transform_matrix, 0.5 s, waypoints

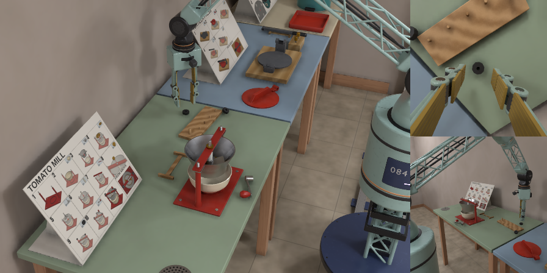R 14 -891 74, 0 0 -100, 71 -71 0, 56. Base. Camera 1757 -106 1270, -75 -30 -59, -37 93 0
matrix: 0.705 0.709 0.002 0.014 0.709 -0.705 0.003 -0.891 0.004 -0.001 -1.000 0.074; gripper: 0.056
base: 0.000 0.000 0.000

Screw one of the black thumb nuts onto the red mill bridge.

matrix: 0.708 0.706 -0.003 0.014 0.706 -0.708 -0.003 -0.890 -0.004 0.000 -1.000 0.029
